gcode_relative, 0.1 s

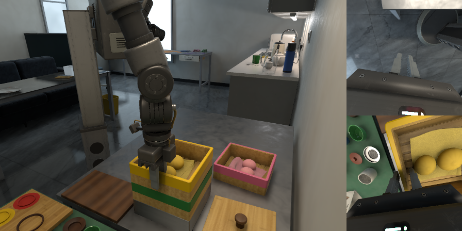R 13 -615 160, 1 1 -100, 77 64 1, 28. L 329 330 222, -1 0 -100, -90 -44 1, 16. Base. Camera -142 -1082 548, 36 85 -38, 92 -40 -1

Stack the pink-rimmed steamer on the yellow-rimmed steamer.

T1 G91 G1 X0.2 Y0.5 Z2.8
